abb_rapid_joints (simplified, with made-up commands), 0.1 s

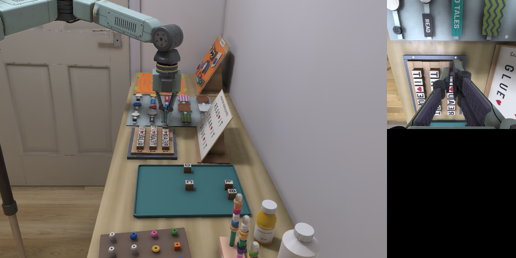R joints -92 97 99 103 85 80 -122, 602 335 59, 0 0 -100, 93 38 0, 4. Torso joints 617. Base. Camera 942 -554 493, -24 86 -44, 95 30 6
MoveAbsJ [-92.4,96.9,98.7,102.9,85.2,80.0,-121.8], v10, fine, tool0;
g_MoveTo 3.7;
Set_torso [616.6];
Set_base [0.0,0.0,0.0];

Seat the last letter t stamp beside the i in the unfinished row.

g_MoveTo 0.0;
